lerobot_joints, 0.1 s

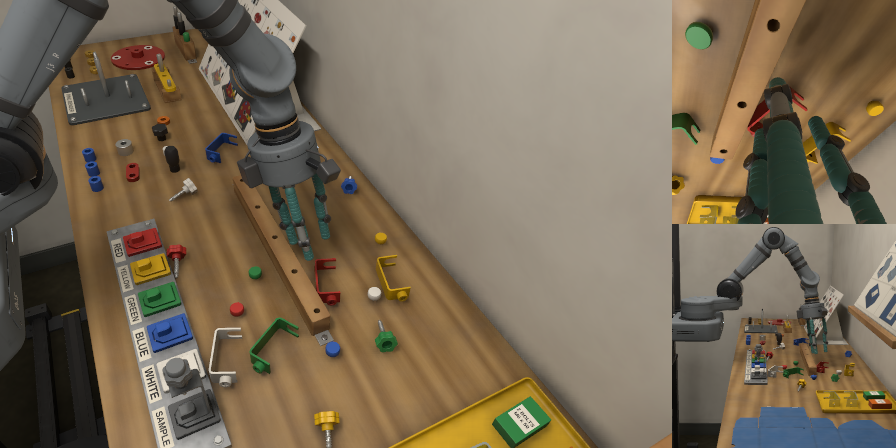R joints -34 38 32 115 -34 31 -144, 569 4 76, 14 -20 -97, 43 89 -13, 50. Torso joints 786. Base. Camera 318 -529 672, 36 63 -69, 89 -46 4
{"j1.pos": -34.3, "j2.pos": 38.4, "j3.pos": 32.2, "j4.pos": 114.6, "j5.pos": -33.5, "j6.pos": 30.9, "j7.pos": -144.3, "grip.pos": 39, "t1.pos": 786.3, "forward.pos": 0.0, "left.pos": 0.0, "turn_left.pos": 0.0}

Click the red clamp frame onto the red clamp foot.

{"j1.pos": -32.1, "j2.pos": 34.8, "j3.pos": 35.4, "j4.pos": 110.4, "j5.pos": -33.7, "j6.pos": 31.8, "j7.pos": -148.8, "grip.pos": 39, "t1.pos": 786.3, "forward.pos": 0.0, "left.pos": 0.0, "turn_left.pos": 0.0}
